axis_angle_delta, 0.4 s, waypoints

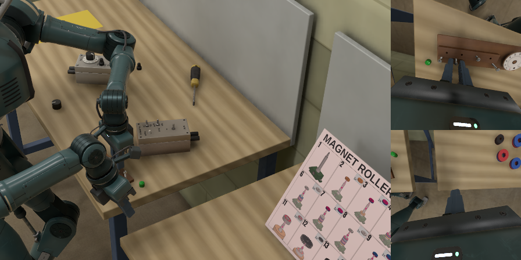R 466 -315 146, 36 9 -93, 71 -67 21, 0. L 388 -41 47, 0 0 -100, -63 78 0, 14. Base. Camera 687 -1362 1247, -5 78 -63, 100 8 2

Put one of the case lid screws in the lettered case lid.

right position: 0.0 0.0 0.0; rotation: 0.89 -0.02 0.46 0.1; gripper: 0.0
left position: 0.0 0.0 0.0; rotation: 0.03 -0.37 -0.93 0.1; gripper: 0.7
base: 0.0 0.0 0.0
